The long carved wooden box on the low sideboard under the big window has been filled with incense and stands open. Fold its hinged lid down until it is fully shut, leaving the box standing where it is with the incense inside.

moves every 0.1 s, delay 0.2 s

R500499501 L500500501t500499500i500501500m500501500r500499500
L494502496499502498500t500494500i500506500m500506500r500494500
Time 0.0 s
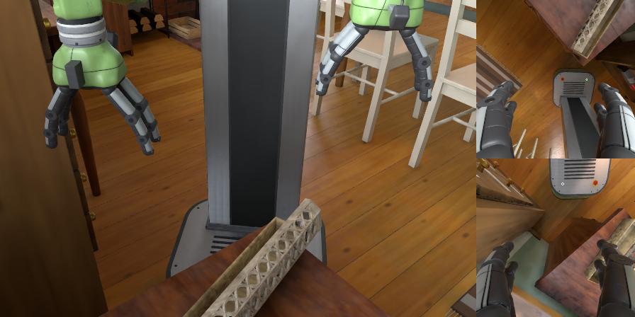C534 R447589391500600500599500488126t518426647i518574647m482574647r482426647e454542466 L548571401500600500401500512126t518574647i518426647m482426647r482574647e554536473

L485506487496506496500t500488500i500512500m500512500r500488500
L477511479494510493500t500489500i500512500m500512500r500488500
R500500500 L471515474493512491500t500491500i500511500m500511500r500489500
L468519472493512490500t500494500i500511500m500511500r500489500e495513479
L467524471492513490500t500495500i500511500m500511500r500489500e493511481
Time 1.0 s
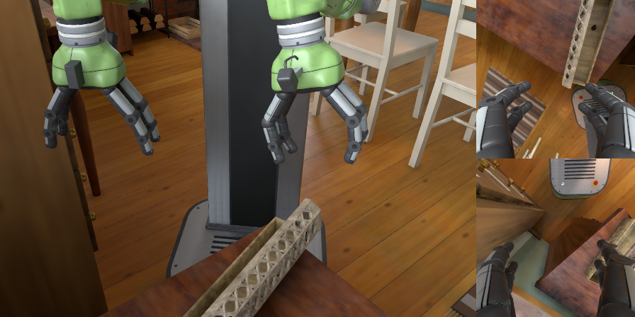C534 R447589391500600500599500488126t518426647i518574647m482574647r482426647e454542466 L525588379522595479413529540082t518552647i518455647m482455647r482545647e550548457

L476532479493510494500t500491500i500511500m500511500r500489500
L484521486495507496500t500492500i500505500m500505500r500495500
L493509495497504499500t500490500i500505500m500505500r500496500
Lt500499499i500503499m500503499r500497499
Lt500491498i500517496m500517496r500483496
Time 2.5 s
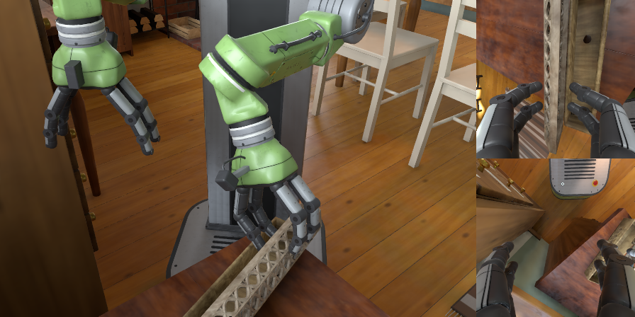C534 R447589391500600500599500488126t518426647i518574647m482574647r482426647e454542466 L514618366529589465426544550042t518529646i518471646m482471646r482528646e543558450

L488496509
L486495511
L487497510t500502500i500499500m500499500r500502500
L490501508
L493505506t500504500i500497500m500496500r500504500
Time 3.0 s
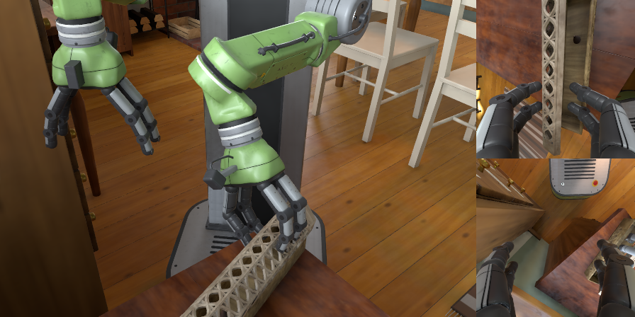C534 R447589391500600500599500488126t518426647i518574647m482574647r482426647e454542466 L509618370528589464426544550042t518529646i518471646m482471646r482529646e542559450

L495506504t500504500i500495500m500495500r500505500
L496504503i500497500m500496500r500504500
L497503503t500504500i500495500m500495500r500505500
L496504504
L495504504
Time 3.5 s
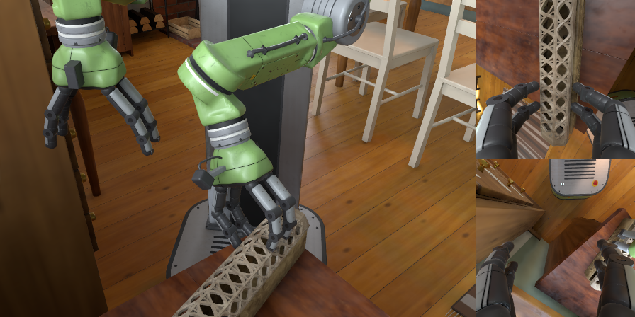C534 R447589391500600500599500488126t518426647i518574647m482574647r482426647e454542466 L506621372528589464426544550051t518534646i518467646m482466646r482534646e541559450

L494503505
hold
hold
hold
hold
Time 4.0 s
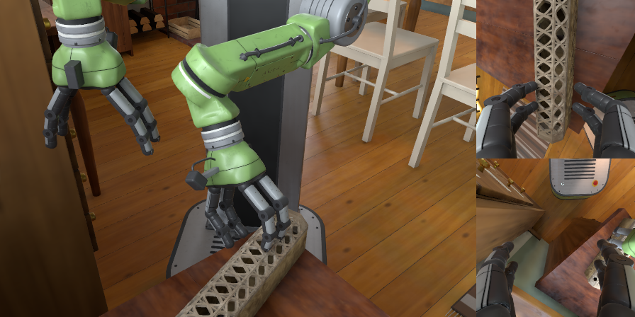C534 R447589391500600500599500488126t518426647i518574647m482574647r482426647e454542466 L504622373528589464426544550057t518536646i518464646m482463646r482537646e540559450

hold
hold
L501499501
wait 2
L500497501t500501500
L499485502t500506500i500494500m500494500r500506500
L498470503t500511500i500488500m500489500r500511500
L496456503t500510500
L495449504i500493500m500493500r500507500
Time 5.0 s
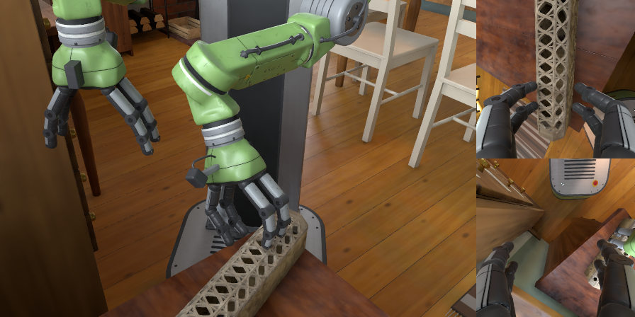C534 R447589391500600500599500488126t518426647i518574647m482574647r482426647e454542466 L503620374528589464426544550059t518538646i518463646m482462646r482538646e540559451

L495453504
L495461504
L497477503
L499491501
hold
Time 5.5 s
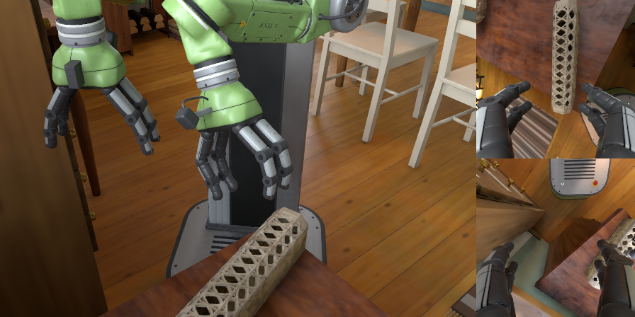C534 R447589391500600500599500488126t518426647i518574647m482574647r482426647e454542466 L501598375527589464425543551080t518548647i518452646m482452646r482548647e540553450

hold
hold
hold
hold
hold
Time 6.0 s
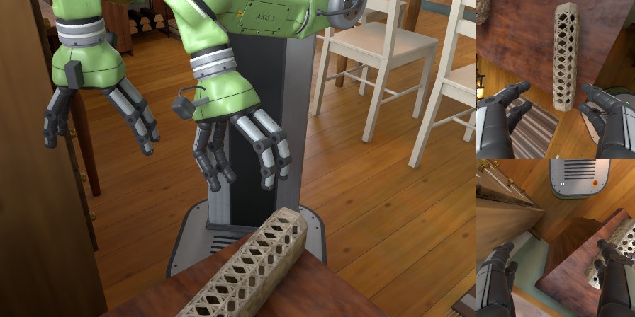C534 R447589391500600500599500488126t518426647i518574647m482574647r482426647e454542466 L501596375528589464426544550080t518548647i518452646m482452646r482548647e539552450

hold
hold
hold
hold
hold
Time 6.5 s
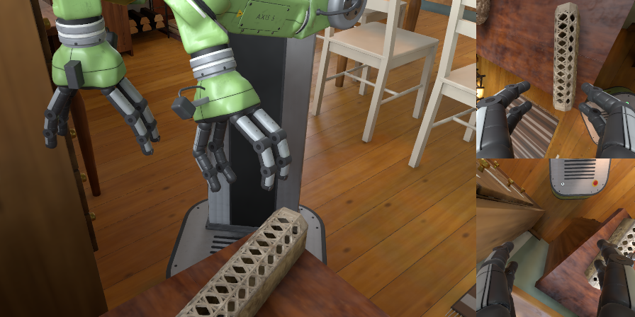C534 R447589391500600500599500488126t518426647i518574647m482574647r482426647e454542466 L501596375528589464426544550080t518548647i518452646m482452646r482548647e539552450

done
